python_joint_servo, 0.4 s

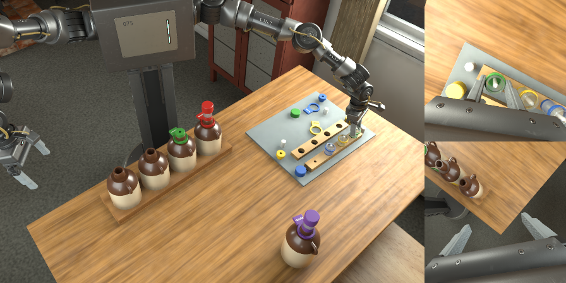R joints 127 39 -133 73 -69 42 -131, 601 -394 389, 6 25 -97, 97 -26 0, 110. L joints 76 61 -123 33 -43 27 -63, 470 790 69, 17 13 -98, 60 -80 0, 41. Torso joints 760. Base. Camera 1334 -84 1234, -63 17 -76, 26 96 0
right.servo_j([2.218, 0.677, -2.313, 1.279, -1.209, 0.738, -2.292])
right.gripper.move(0.110)
left.servo_j([1.335, 1.056, -2.141, 0.569, -0.758, 0.465, -1.103])
left.gripper.move(0.041)
torso.move(0.760)
base.move(0.000, 0.000, 0.000)

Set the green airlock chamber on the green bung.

right.servo_j([2.219, 0.679, -2.313, 1.280, -1.209, 0.738, -2.292])
left.servo_j([1.385, 1.080, -2.143, 0.612, -0.794, 0.436, -1.120])
left.gripper.move(0.035)
